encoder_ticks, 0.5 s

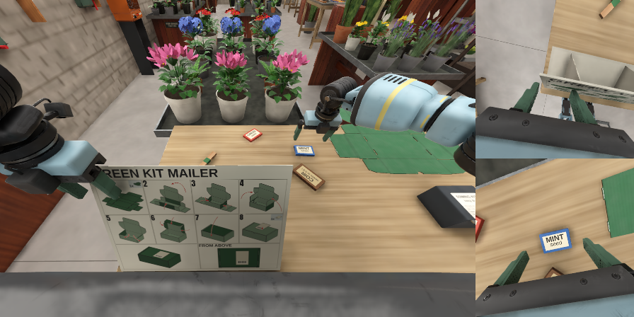R joints 118 35 -105 67 -89 70 -144, 660 -291 86, 17 -1 -98, -6 -100 0, 106. L joints 118 68 -71 137 -74 103 -110, 338 281 234, 1 0 -100, -1 -100 0, 60. Torso joints 416. Base. Head 0 50. Camera 186 0 518, 64 0 -77, 0 -100 0
3388,2444,853,2810,1034,2844,415,106,3390,2825,1235,3605,1200,3224,796,60,416,0,0,2048,2049,2616

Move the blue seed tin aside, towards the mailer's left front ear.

3347,2443,846,2810,1012,2803,430,103,3390,2825,1236,3605,1200,3224,796,60,416,0,0,2048,2049,2616
